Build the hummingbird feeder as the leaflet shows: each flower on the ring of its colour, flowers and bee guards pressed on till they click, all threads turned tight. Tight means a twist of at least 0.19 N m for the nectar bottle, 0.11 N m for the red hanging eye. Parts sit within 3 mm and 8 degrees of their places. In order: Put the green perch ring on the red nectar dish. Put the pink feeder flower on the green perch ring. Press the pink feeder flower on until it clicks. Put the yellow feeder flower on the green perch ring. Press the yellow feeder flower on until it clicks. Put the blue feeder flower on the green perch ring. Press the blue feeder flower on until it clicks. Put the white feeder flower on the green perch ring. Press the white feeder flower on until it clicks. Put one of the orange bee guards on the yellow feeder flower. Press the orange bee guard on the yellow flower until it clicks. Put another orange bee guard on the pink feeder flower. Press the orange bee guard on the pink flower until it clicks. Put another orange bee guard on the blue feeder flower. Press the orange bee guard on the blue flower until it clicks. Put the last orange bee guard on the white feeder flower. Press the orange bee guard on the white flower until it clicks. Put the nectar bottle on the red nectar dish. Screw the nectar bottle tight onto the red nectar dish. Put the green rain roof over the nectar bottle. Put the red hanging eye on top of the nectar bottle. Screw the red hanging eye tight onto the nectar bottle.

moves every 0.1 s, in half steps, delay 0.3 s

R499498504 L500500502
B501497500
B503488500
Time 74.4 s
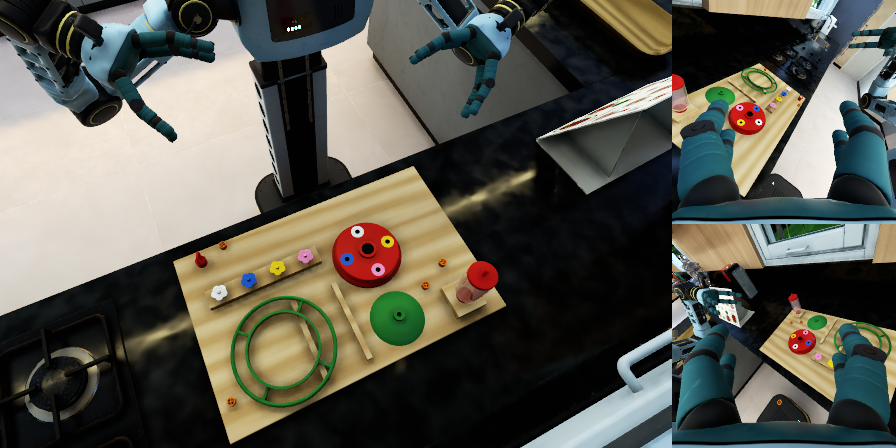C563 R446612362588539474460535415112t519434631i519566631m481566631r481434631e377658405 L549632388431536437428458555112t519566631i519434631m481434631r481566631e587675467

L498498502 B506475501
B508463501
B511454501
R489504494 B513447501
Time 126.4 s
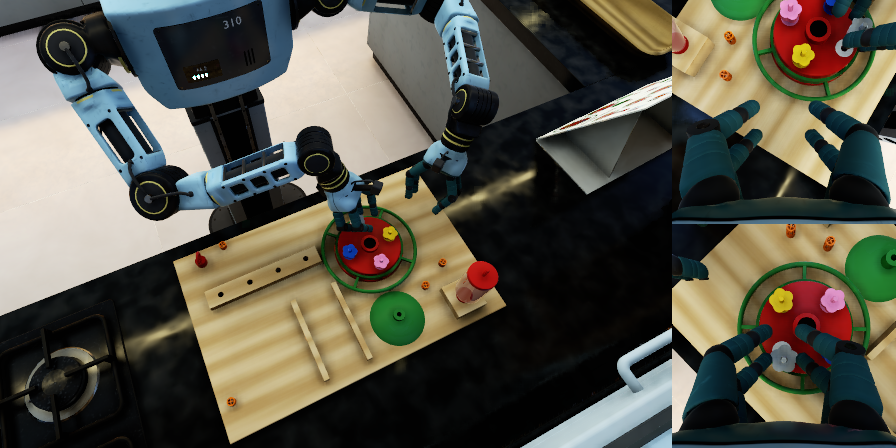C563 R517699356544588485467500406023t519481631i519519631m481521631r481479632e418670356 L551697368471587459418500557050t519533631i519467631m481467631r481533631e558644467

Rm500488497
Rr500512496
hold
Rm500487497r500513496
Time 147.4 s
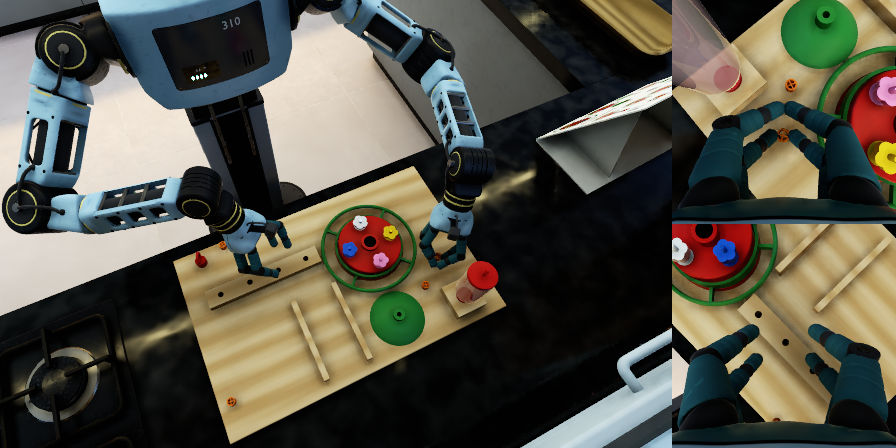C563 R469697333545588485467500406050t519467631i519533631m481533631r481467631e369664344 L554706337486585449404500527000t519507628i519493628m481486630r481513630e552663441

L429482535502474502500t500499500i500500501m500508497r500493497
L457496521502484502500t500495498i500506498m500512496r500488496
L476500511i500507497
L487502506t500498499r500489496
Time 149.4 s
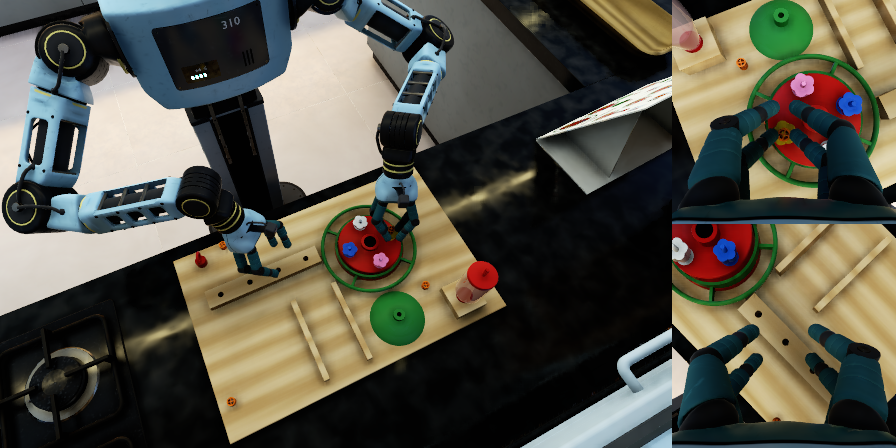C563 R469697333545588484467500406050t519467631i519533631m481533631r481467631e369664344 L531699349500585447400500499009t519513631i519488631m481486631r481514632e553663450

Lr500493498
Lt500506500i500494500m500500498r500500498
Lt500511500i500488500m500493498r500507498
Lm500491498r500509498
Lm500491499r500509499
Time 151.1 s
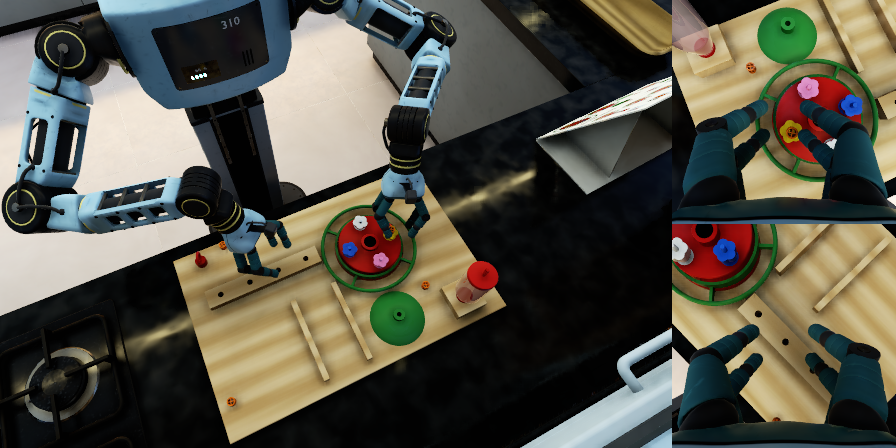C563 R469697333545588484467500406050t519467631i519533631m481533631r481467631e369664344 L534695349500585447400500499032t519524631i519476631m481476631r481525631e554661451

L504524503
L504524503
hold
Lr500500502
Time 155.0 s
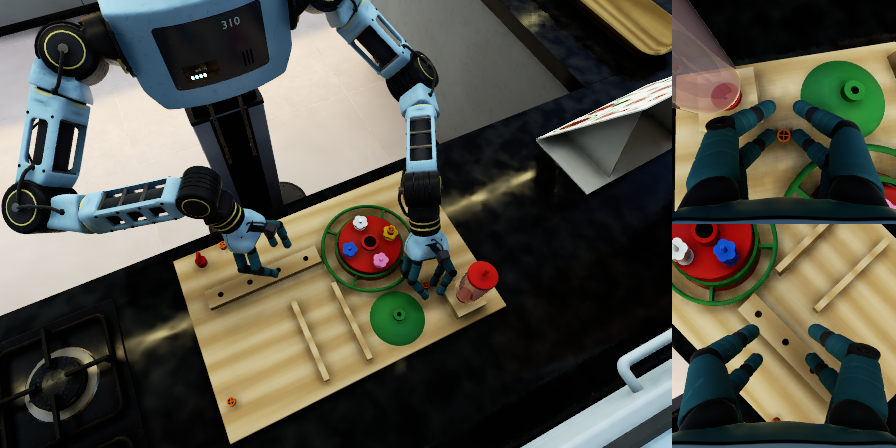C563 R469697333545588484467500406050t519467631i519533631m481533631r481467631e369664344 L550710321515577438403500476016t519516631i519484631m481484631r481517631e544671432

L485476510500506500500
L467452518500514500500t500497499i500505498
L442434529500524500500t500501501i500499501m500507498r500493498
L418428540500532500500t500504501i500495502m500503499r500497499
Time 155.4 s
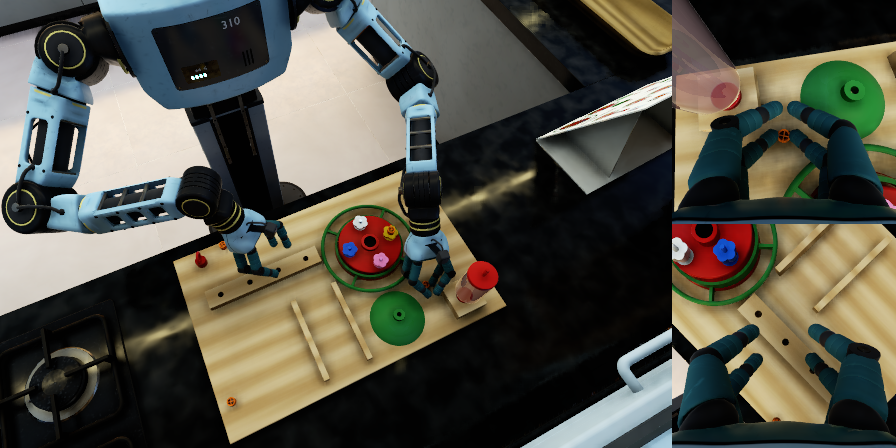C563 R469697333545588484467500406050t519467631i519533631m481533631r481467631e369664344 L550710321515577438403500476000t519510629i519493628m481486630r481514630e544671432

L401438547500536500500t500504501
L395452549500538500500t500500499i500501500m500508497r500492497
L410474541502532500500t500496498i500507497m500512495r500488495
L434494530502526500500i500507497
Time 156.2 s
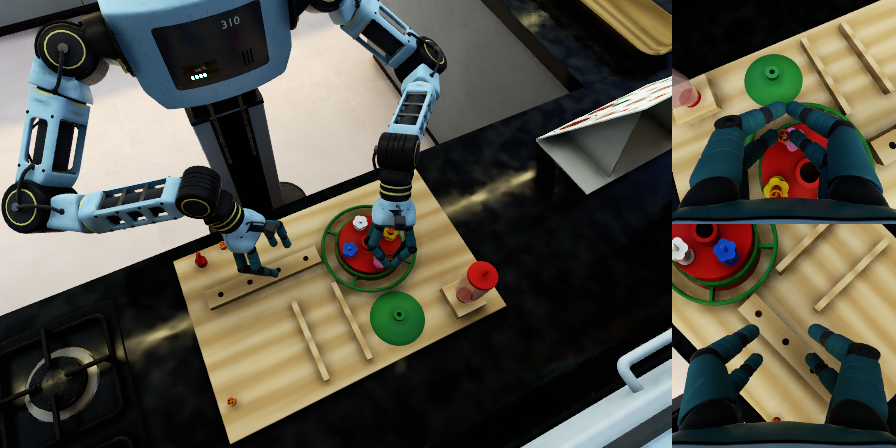C563 R469697333545588484467500406050t519467631i519533631m481533631r481467631e369664344 L527695332498577436400501504000t519509628i519495627m481486630r481513630e549668439

L496500503t500499500i500501500m500508497r500492497
Lt500496498i500506497m500512495r500488495
hold
hold
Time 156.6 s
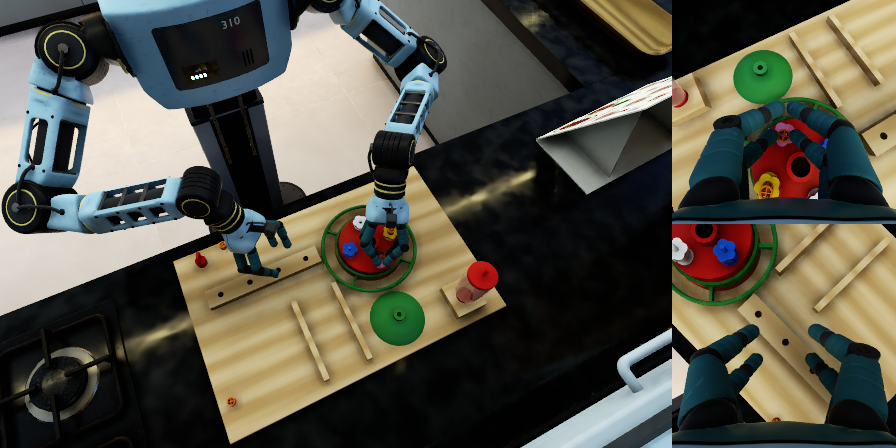C563 R469697333545588484467500406050t519467631i519533631m481533631r481467631e369664344 L525696333495577437400500508001t519510629i519493628m481486631r481514631e549668440

L500502500t500501500i500499500m500508497r500493497
L500506498t500504501i500495502m500503499r500497499
L498512498
L498516500t500499500i500501500m500508497r500492497
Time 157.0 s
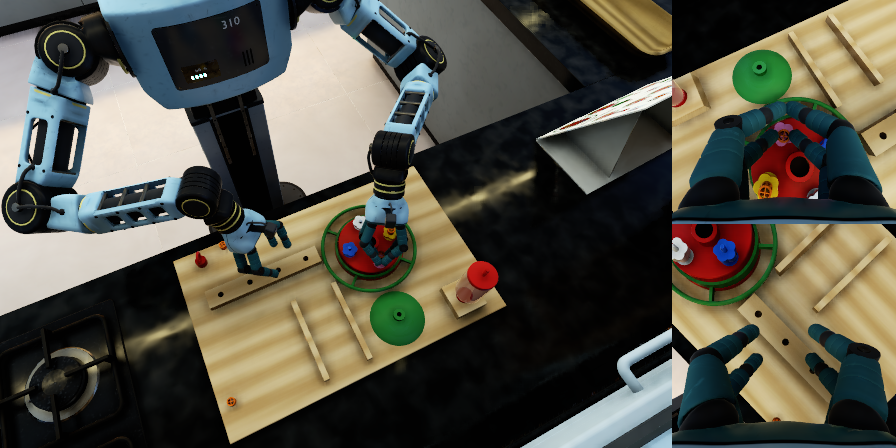C563 R469697333545588484467500406050t519467631i519533631m481533631r481467631e369664344 L525697333495577437400500508000t519509628i519495627m481486630r481513630e549668440

Lt500495498i500506497m500512495r500488495
L498506502
Lt500497499i500504498r500489496
Lt500501501i500499501m500508497r500493498
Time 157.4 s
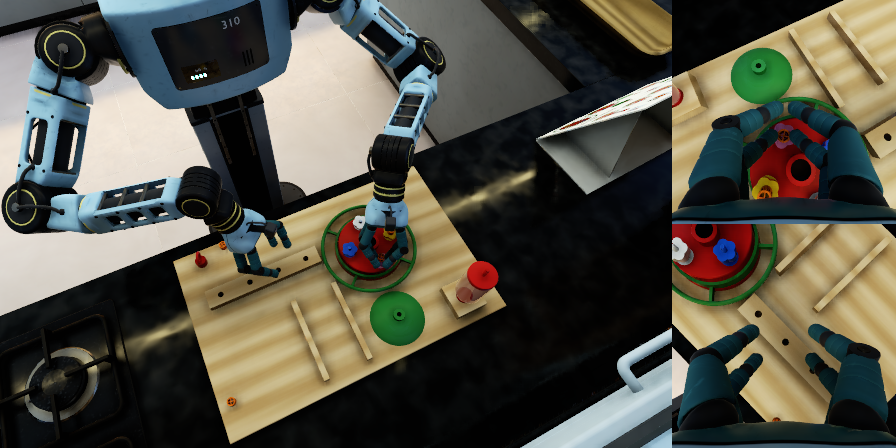C563 R469697333545588484467500406050t519467631i519533631m481533631r481467631e369664344 L525699332495578437400500508002t519511629i519493628m481486630r481514630e549669440

Lt500504502i500495502m500503499r500498499
hold
Lt500501500i500499500m500507498r500494498
Lt500502500i500497501m500504499r500497499
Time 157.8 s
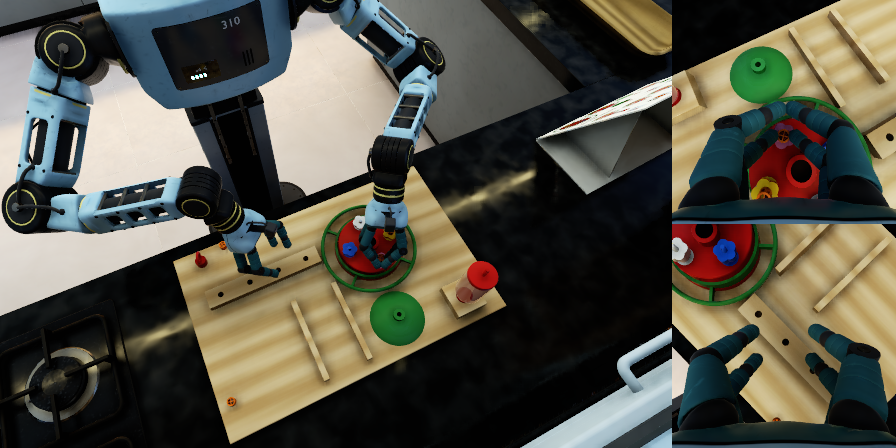C563 R469697333545588484467500406050t519467631i519533631m481533631r481467631e369664344 L525699332495577437400500508000t519509629i519494628m481486630r481513630e548669440

Lt500507501i500491502m500497500r500504500
Lt500512502i500485503m500491501r500510501
Lt500511501i500487502m500491500r500510501
hold
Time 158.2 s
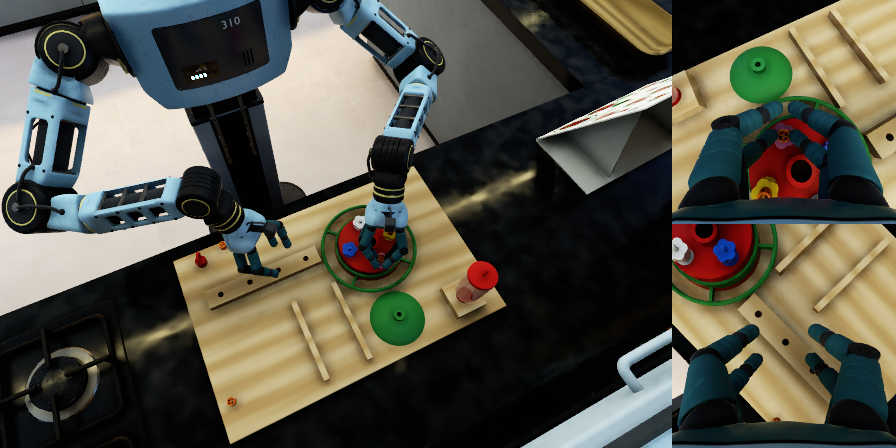C563 R469697333545588484467500406050t519467631i519533631m481533631r481467631e369664344 L525699332495577437400500508005t519512630i519491629m481485631r481514630e548669440

Li500496500
L500500502
L500498502
L500482502
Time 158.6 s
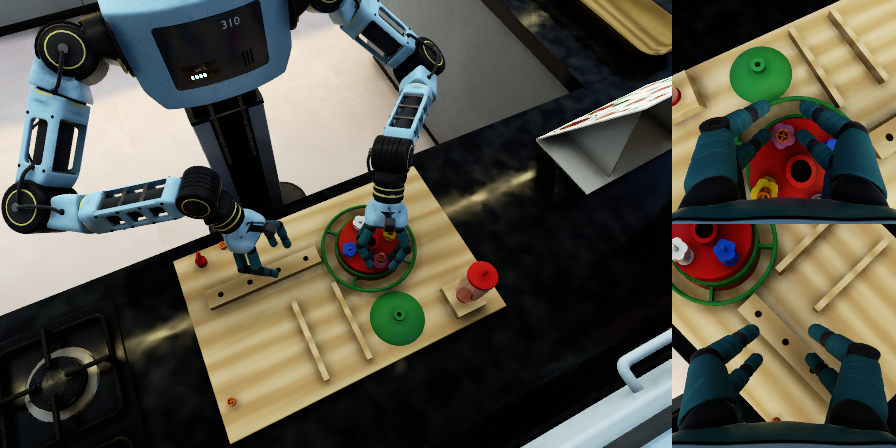C563 R469697333545588484467500406050t519467631i519533631m481533631r481467631e369664344 L525699332495577437400500508031t519524631i519477631m481476631r481523631e548669440

L502464502
L514464502
L530476502
L536494503
L532504502
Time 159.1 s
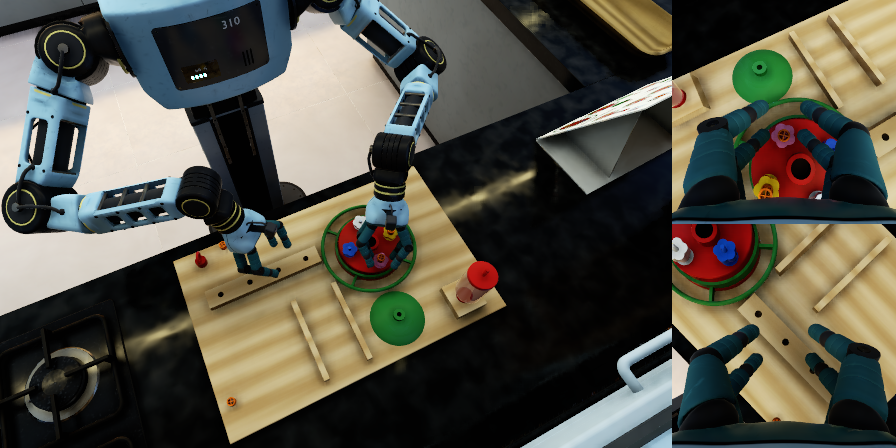C563 R469697333545588484467500406050t519467631i519533631m481533631r481467631e369664344 L525696332495577437400500508032t519524631i519476631m481476631r481524631e549668440

L520514503
L510520501
L504524501
L504524501
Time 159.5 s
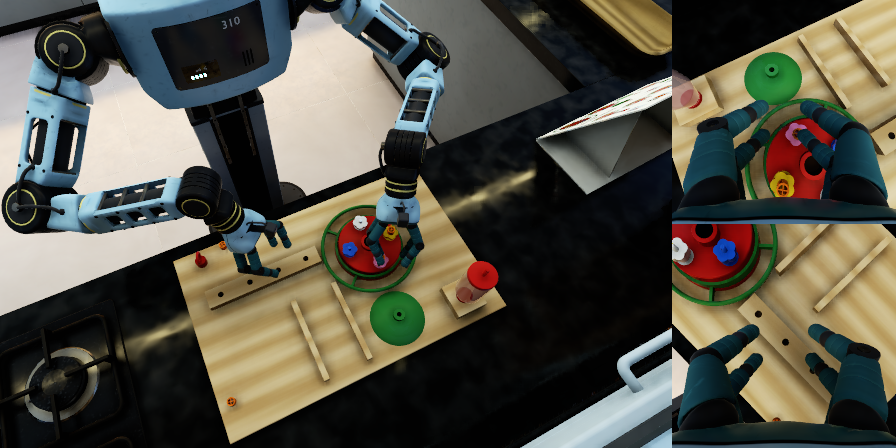C563 R469697333545588484467500406050t519467631i519533631m481533631r481467631e369664344 L530695333495577437400500508032t519524631i519476631m481476631r481524631e550666441

L504524501500500500500
hold
hold
hold
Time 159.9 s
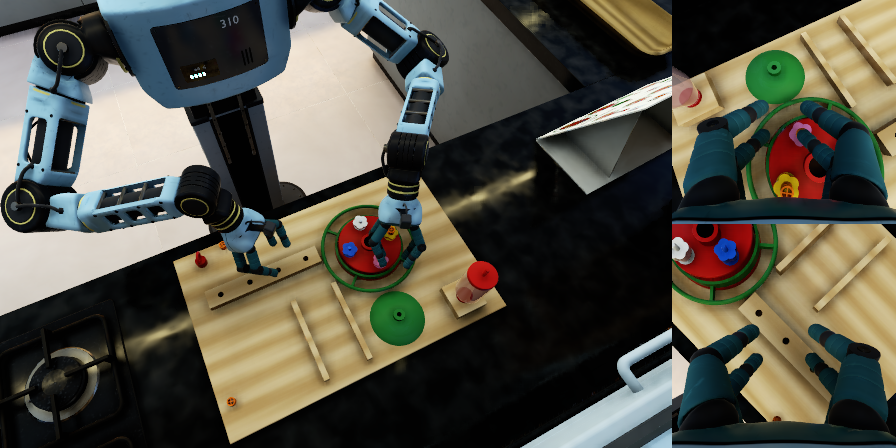C563 R468696333545588484467500406050t519467631i519533631m481533631r481467631e369664344 L531697332495577436400500508032t519524631i519476631m481476631r481523630e550666441

Lr500501502
hold
R493502505500494500500t500511500i500489500m500489500r500511500 L502508502r500501503
R472510516500482502500t500505499i500491499m500492499r500508499 L501486506e500502500
R450516530500470502500t500503500i500497500m500497500r500503500 L505468523
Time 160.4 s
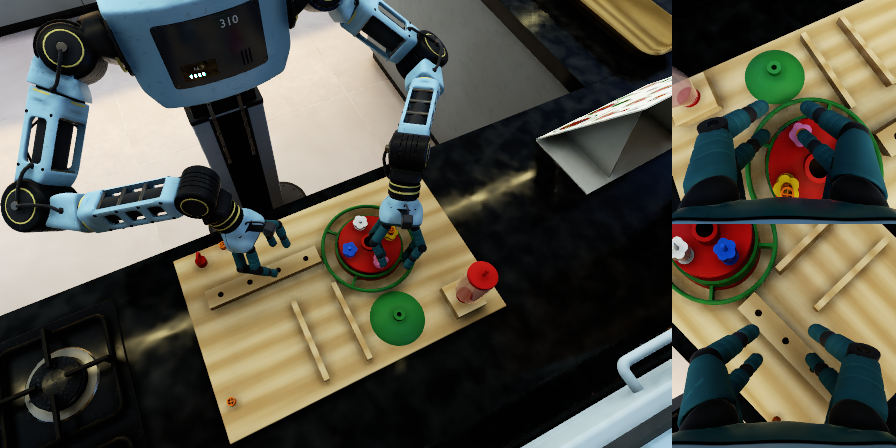C563 R468697333545588484467500406050t519467631i519533631m481533631r481467631e369664344 L531697332494577436400498508032t519524631i519476631m481476631r481524630e550667441

R432518537499460504500t500505500i500495500m500495500r500505500 L513462554
R424518544500456502500t500507499i500490498m500490498r500510498 L525462588r500499500
R419518548499454504500t500516495i500475491m500475491r500524492 L534472611r500499499
R421520546501456504500t500502499i500496499m500496499r500503499 L541478620
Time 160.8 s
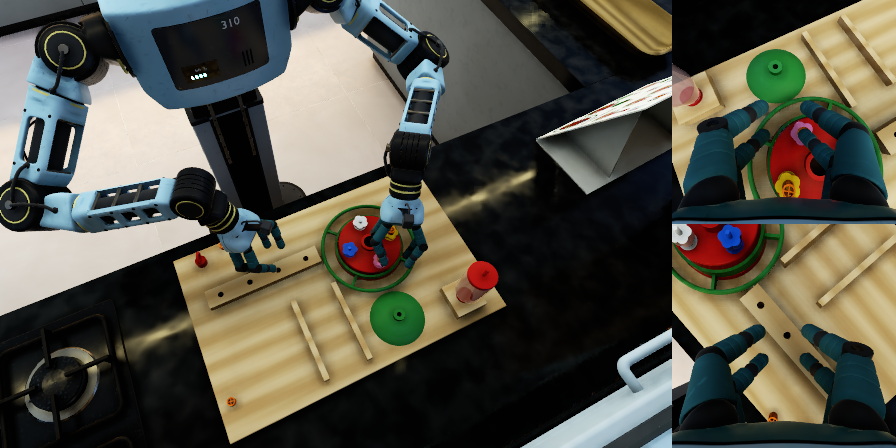C563 R465698335545588488475500403037t519473631i519526631m481526631r481474631e365663345 L532696333494577437400499508032t519524631i519476631m481476631r481525632e551666442

R424522544501456504500t500497502i500505502m500505502r500495502 L543482621r500500499
R430524539501458504500 L540484610
R441526531501462504500 L530486593
R455524522502472502500 L519488569
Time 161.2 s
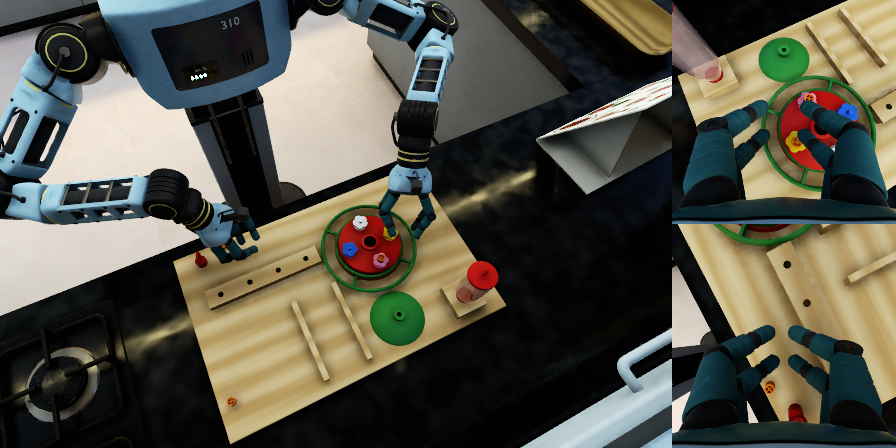C563 R454701342546589497496499400012t519484628i519512627m481512627r481487627e351659349 L536691346495577436400500507032t519524631i519476631m481476631r481524632e556656458

R472520514502484502500 L510492544
R485512508i500501500 L505496523
R493506505 L504500513
R496502503
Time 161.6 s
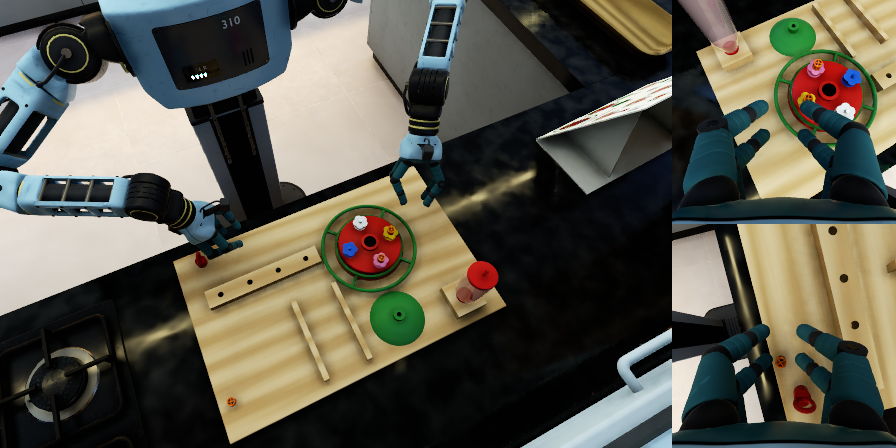C563 R443705348543590509521500402027t519478631i519521631m481521631r481479631e343654354 L543688365495577436400500508032t519524631i519476631m481476631r481524631e558627473

hold
hold
hold
L498498502
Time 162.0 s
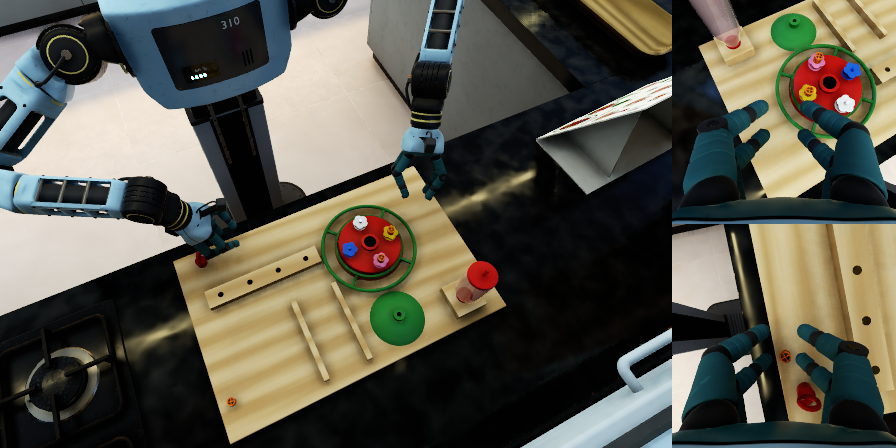C563 R441707349543590511524500403028t519478631i519522631m481521631r481478631e342653354 L544688367495577436400500508032t519524631i519476631m481476631r481524631e557620474

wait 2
R500510500
R500522500
R500524498
hold
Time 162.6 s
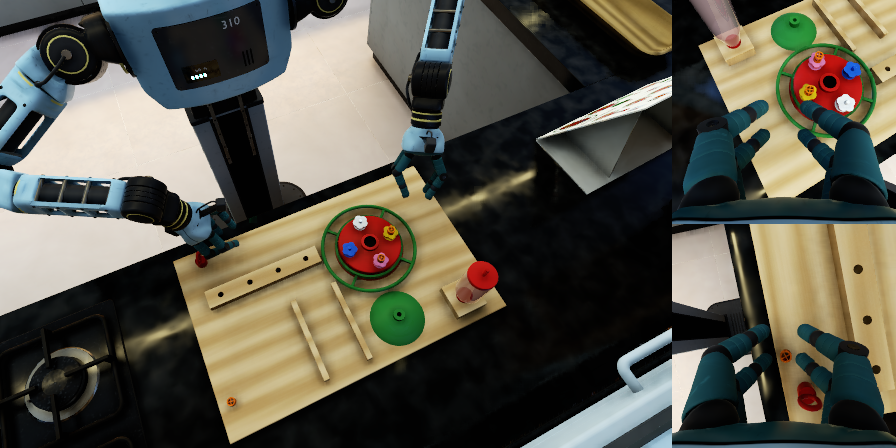C563 R441707349542590511524500403028t519478631i519522631m481521631r481478631e342653354 L544688368495577437400500508032t519524631i519476631m481476631r481524631e557620474

hold
R498502502
hold
hold
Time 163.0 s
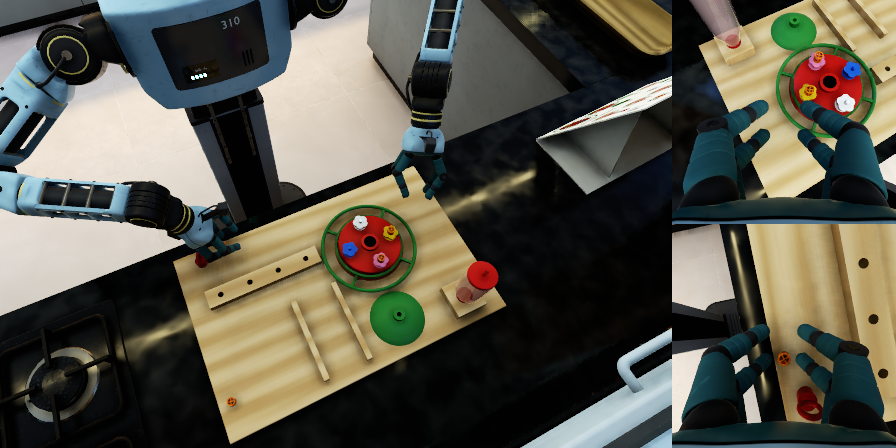C563 R441710349542590511524500403028t519478631i519522631m481521631r481478631e342655355 L544688368495577437400500508032t519524631i519476631m481476631r481524631e557620474

hold
R500502502t500506500i500495500m500495500r500504500
R499502504
R499502504t500506499r500504500
Rt500506499i500495500m500495500r500504500
R498500502t500504500i500495500m500495500r500504500
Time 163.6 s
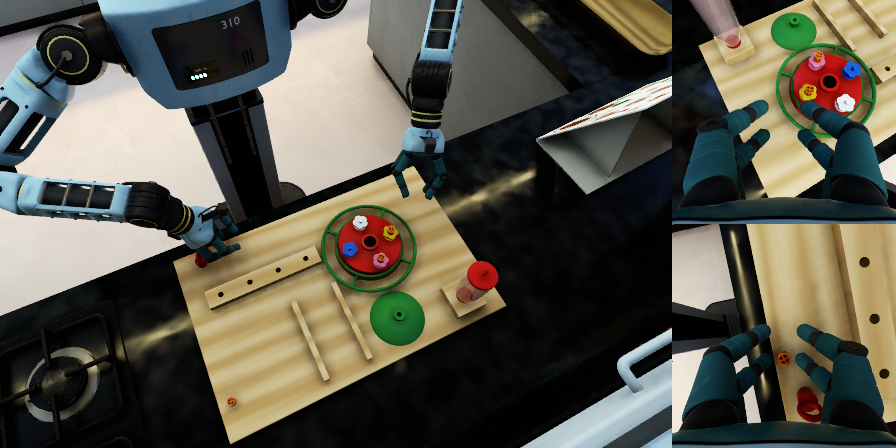C563 R441711349542590511524500403023t519480631i519520631m481520631r481480631e342655355 L544688368495577437400500508032t519524631i519476631m481476631r481524631e557620474

Rr500504500
Rr500502500
R502496500t500503498i500494497m500494497r500506497
R524484499t500501500i500499500m500498500r500503500
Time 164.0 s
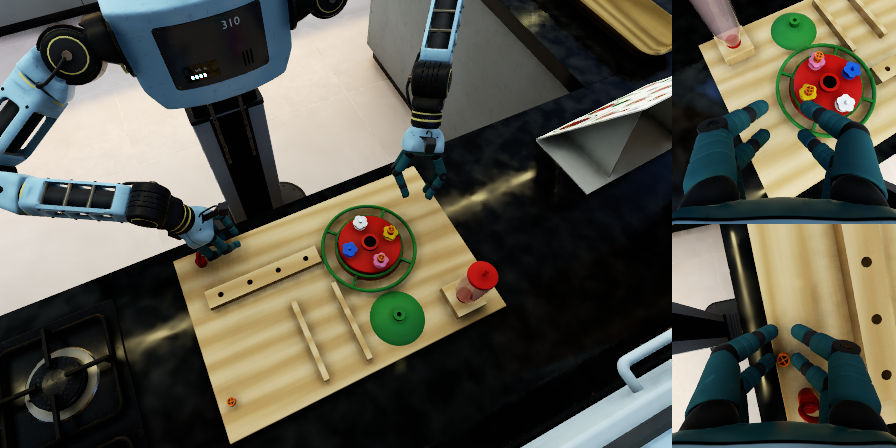C563 R441711349543590511524500403011t519487631i519514631m481514631r481484631e342655355 L544688368495577437400500508032t519524631i519476631m481476631r481524631e557620474

R553468497500502500500r500504500
R590464494500506500500t500499501
R616466491500508500500i500501501r500505500
R635470490498510500500m500497499
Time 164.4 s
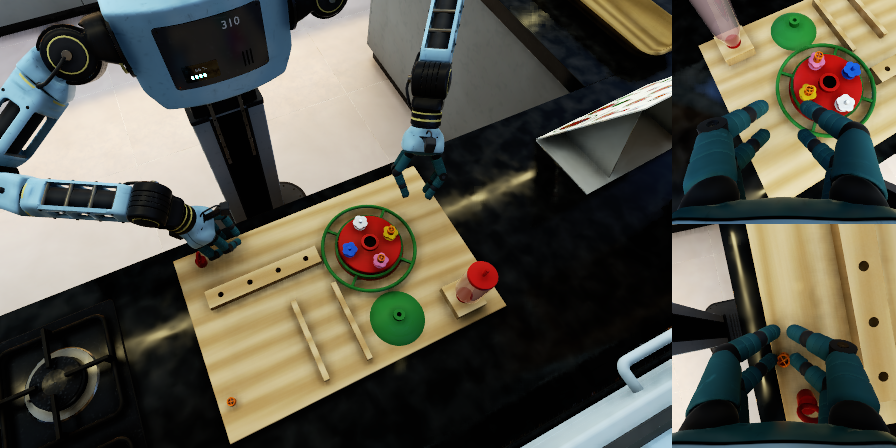C563 R443710349543590511524500403006t519488630i519511630m481514631r481485631e343655354 L544688368495577437400500508032t519524631i519476631m481476631r481524631e557620474

R640470490498510500500m500496499
R644470491498512498500m500495498r500505498
R642470491498512498500
R642470491498510498500
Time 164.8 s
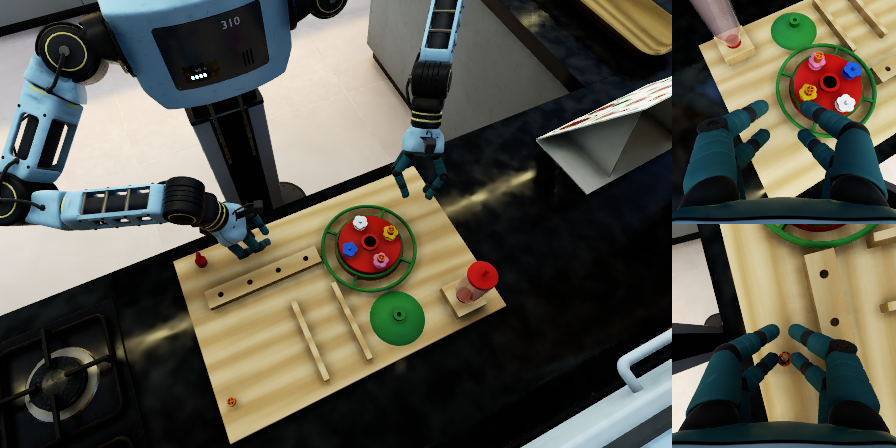C563 R459705347542590510520501402008t519488631i519512631m481515632r481486632e359663347 L544688368495577437400500508032t519524631i519476631m481476631r481524631e557620474

R640472490498510498500m500494498r500505498
R642472491498510498500
R637474490498510498500
R612484493498510498500m500493498r500506498
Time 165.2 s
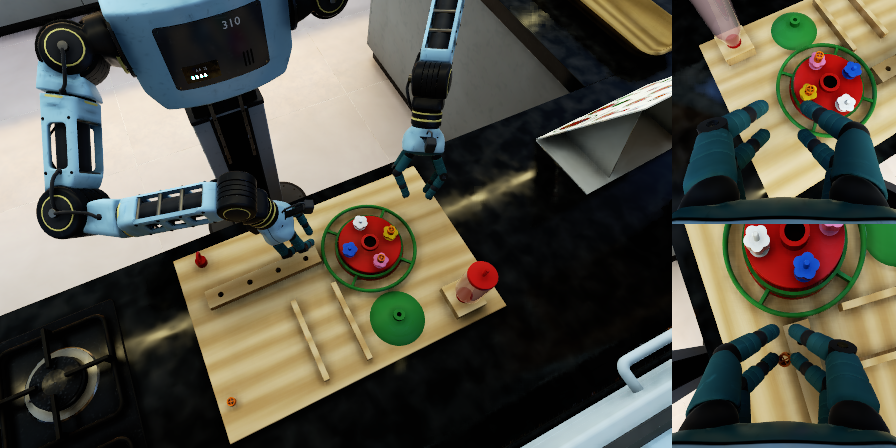C563 R485700345543590507514501401008t519488631i519512631m481515632r481486632e384665342 L544688368495577437400500508032t519524631i519476631m481476631r481524631e557619474

R579496494
R547502496r500506497
R523504497m500493497
R508502497498502498500
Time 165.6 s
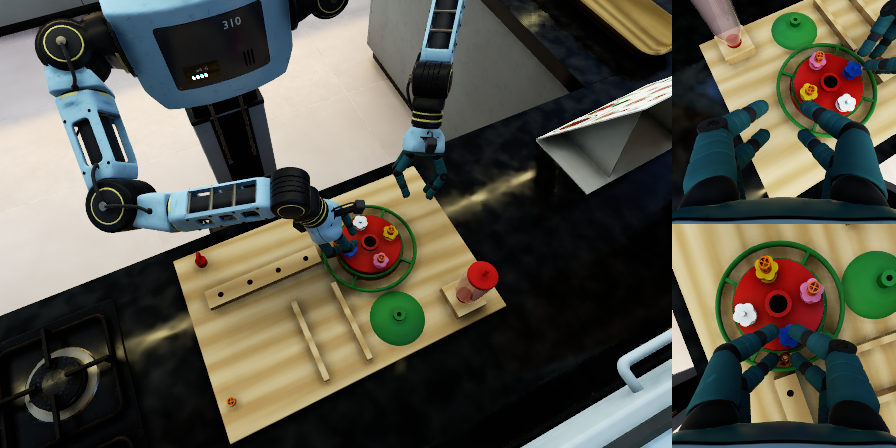C563 R507697343543590505509501400008t519488631i519512631m481514632r481486632e406661344 L545688368495577437400500508032t519524631i519476631m481476631r481524631e557619474

Rm500492497r500507497
R500500500
hold
Rr500508497
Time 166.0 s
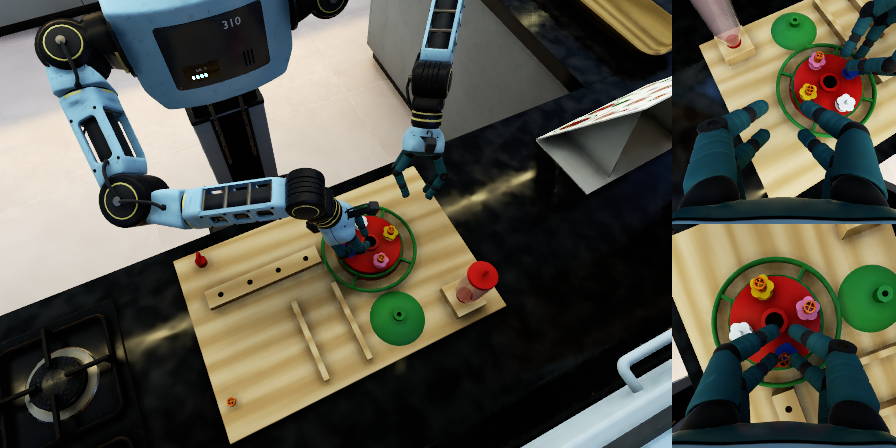C563 R512697342543590504507500400008t519488631i519512631m481513631r481486631e412659345 L544688368495577437400500508032t519524631i519476631m481476631r481524631e557619474

hold
Rm500492497
hold
R498500500r500509497
R498504498
R498508498m500491497
R498514498
R498514500r500510497
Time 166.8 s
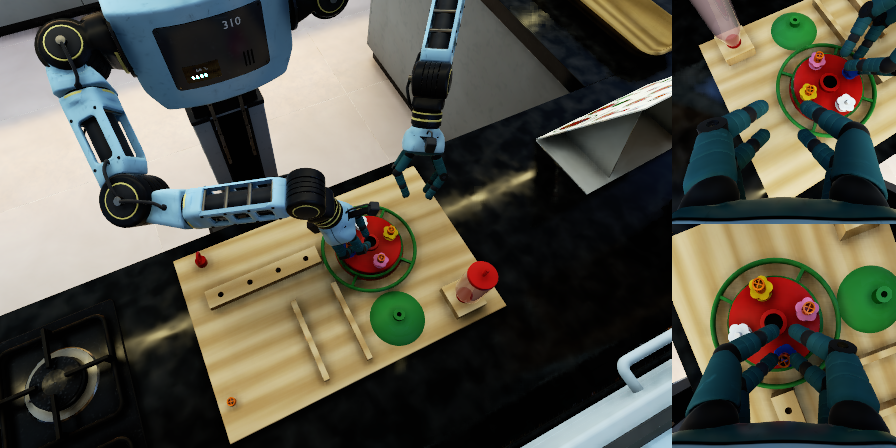C563 R512697342544590503507500400008t519488631i519512631m481513631r481486631e412660345 L544688368495577437400500508032t519524631i519476631m481476631r481524631e557619474

hold
hold
Rm500491497
hold
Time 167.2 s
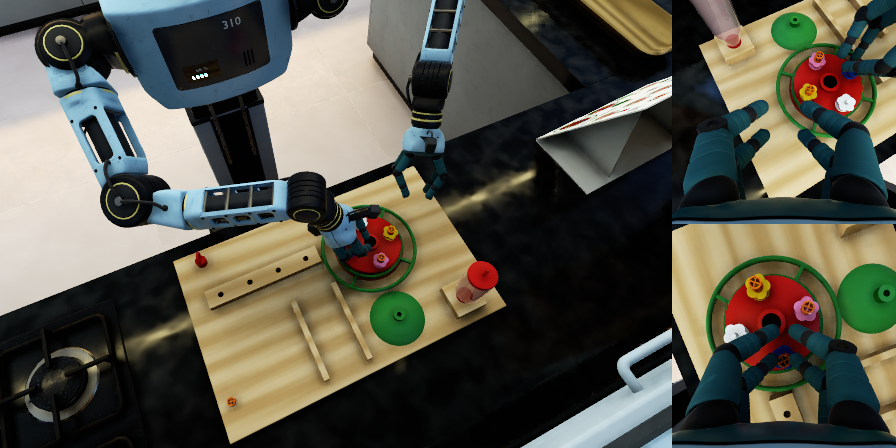C563 R512699342544590503507500400008t519488631i519512631m481513631r481486631e412660346 L544688368495577437400500508032t519524631i519476631m481476631r481524631e557619474

Rr500511496
Rt500494500i500506500m500496497r500505497
Rt500488500i500512500m500504498r500498498
Ri500511500m500506498r500496498
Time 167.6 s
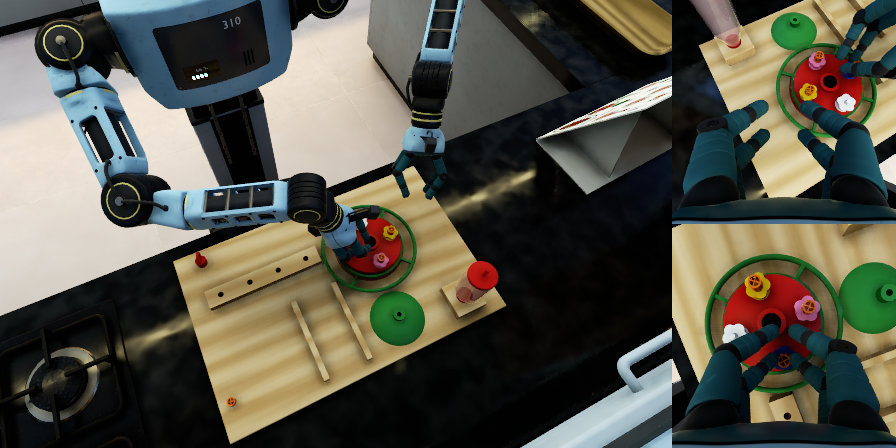C563 R512700342544590503507500400008t519488631i519512631m481513631r481486632e412660346 L544688368495577437400500508032t519524631i519476631m481476631r481524631e557619474

Rm500507499r500495498
Rm500507501r500493500
Rm500506501r500493501
R496496501
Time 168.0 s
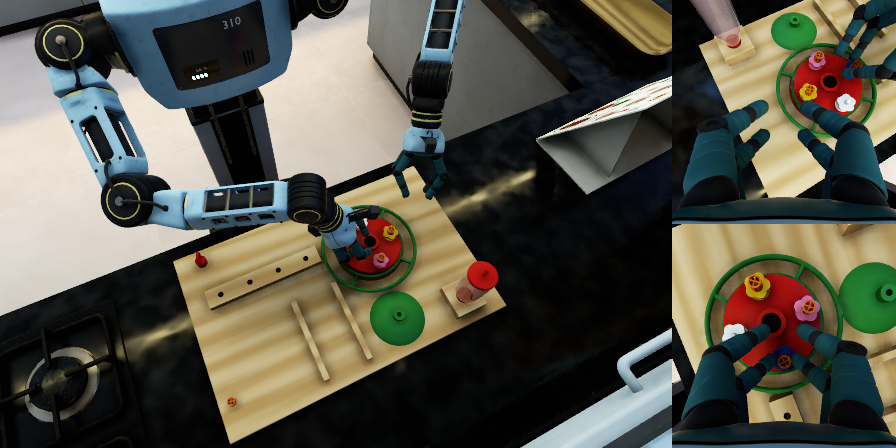C563 R512700342544590503507500400029t519477631i519522631m481517630r481484630e412660346 L544688368495577437400500508032t519524631i519476631m481476631r481524631e557619474

R496480501m500502501r500497501
R496466499
R498466486
R498478469
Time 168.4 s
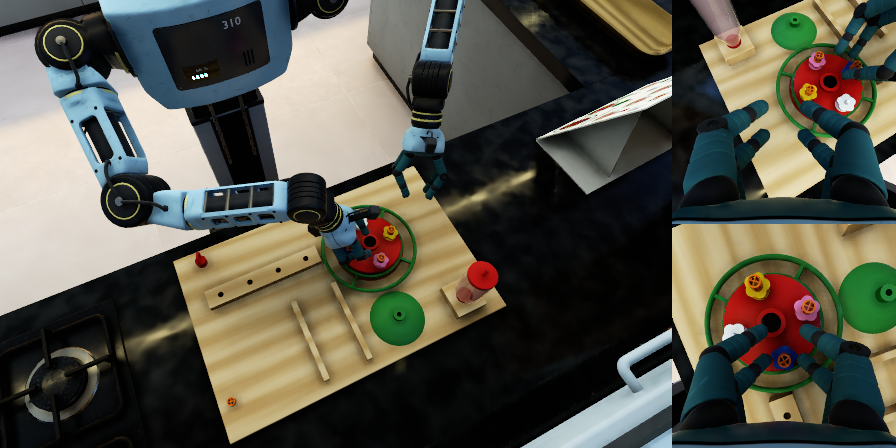C563 R512700342544590503507500400032t519476631i519524631m481523630r481477630e412660346 L544688368495577437400500508032t519524631i519476631m481476631r481524631e557619474

R499494464
R498506469
R498514482
R497520490
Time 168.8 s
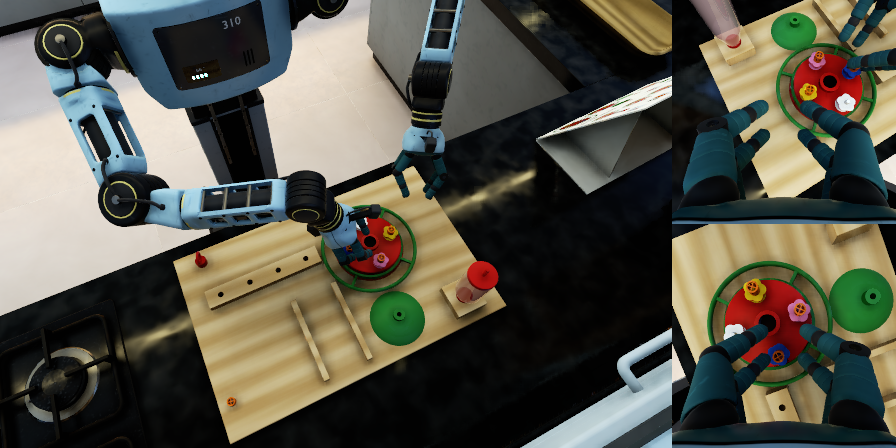C563 R512695339544590503507500400032t519476631i519524631m481524631r481476631e413658345 L544688368495577437400500508032t519524631i519476631m481476631r481524631e557619474

R497522496
R497524496
hold
hold
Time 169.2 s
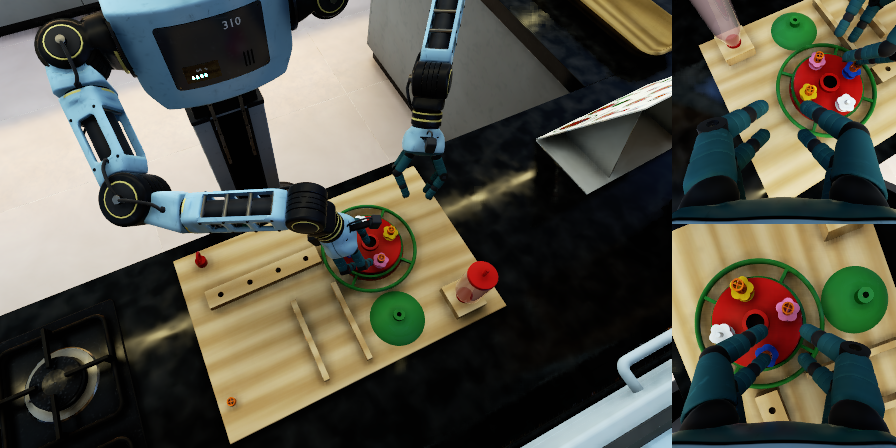C563 R513697336544590504507500400032t519476631i519524631m481524631r481476630e413658345 L544688368495577437400500508032t519524631i519476631m481476631r481524631e557619474

R499520494r500499502
Rr500499503
hold
hold
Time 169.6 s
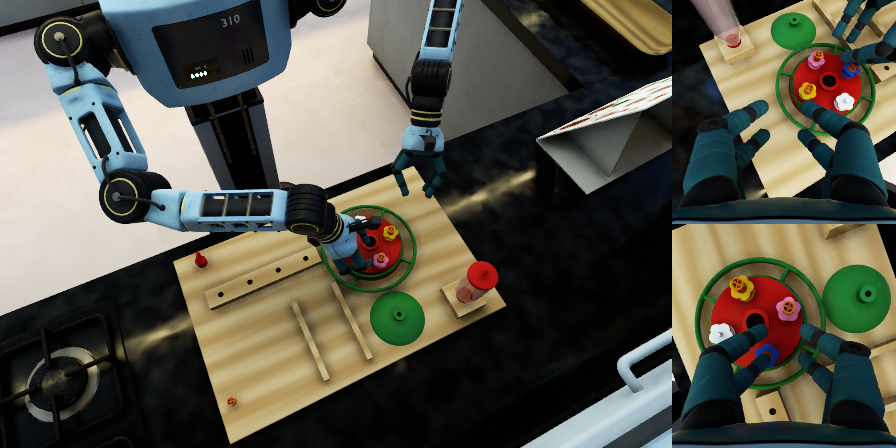C563 R513698336544590504507501400032t519476631i519524631m481524631r481477629e413658345 L544687368495577436400500508032t519524631i519476631m481476631r481524631e557620474

R493494493496502499500i500499500m500499500r500499502e494506501 L512480500
R484474486496504499500t500505499i500492498m500493498r500504500 L526462501
R459474458495508495500t500510497i500484495m500485495r500513497 L534452502
R433482431495514493500t500515495i500477492m500478492r500521493 L527454506
